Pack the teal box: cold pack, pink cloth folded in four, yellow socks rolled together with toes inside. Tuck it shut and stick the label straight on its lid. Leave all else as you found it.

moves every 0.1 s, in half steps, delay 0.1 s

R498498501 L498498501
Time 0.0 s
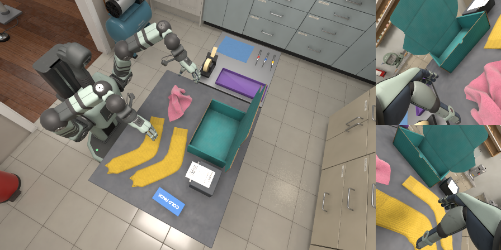C563 R468696343500600500590500457081t513490603i518589604m503590605r489590602e384665338 L515689417501600500409500542080t513510603i518411604m503411605r489410602e435666436

R498496501 L498496501
R497492500e502492499 L497492500e502492499
R497484500e500484497 L497484500e500484497
R497474500e502476499 L497474500e500476497
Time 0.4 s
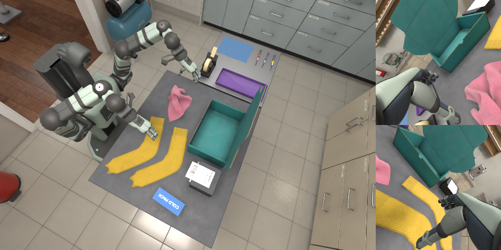C563 R468695343500600500590500457081t513490603i518589604m503590605r489590602e384664339 L515687417500600500409500542080t513510603i518411604m503411605r489410602e435665436

R498466501e502468499 L498466501e502468499
R498460501e502460499 L498458501e502460499
R498454501e503456500 L498452501e504456502
R497446500e503456505 L497446500e507456507
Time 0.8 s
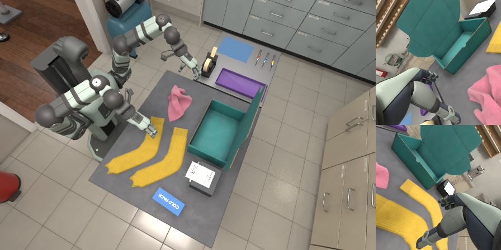C563 R468687343500600500590500457081t513490603i518589604m503590605r489590602e384657339 L515680417501600500409500542080t513510603i518411604m503411605r489410602e435659436

R497446500e503456508 L497446500e507458510
R498450501e502456506 L498450501e506458508
R498456501e504458502 L498454501e504458502
R498456501e503458500 L498456501e502458499
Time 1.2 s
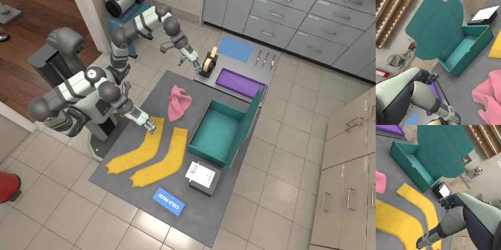C563 R468676343500600500590500457081t513490603i518589604m503590605r489590602e384648340 L515669417501600500409500542080t513510603i518411604m503411605r489410602e436649438

R497456500e502458499 L497458500e502458499
R497458500e502458499 L497458500e500458497
R498456501e502458499 L497456500e502458499
R498458501e503458498 L498456501e503458498
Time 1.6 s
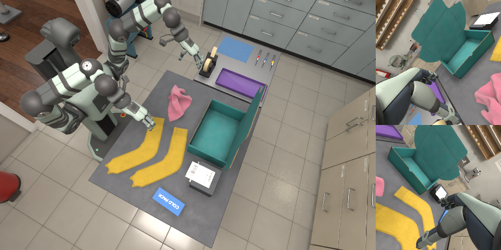C563 R468667343500600500590500457081t513490603i518589604m503590605r489590602e384639340 L515660417500600500409500542080t513510603i518411604m503411605r489410602e436640438

R498456501e503458498 L498456501e503458498
R497454500e503456500 L497454500e503458500
R497456500e503458500 L496456501e502458499
R497458500e502458499 L497458502e502458499
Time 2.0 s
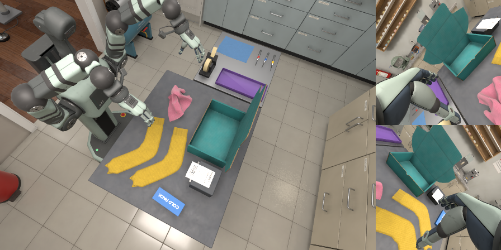C563 R468658343500600500590500457081t513490603i518589604m503590605r489590602e384629340 L515651417500600500409500542080t513510603i518411604m503411605r489410602e436631438

R498456501e503458500 L497456500e503458500
R498456501e502458499 L497456500e503458500
R498456501e503458500 L498454501e503458500
R496456501e503458500 L498454501e504458502
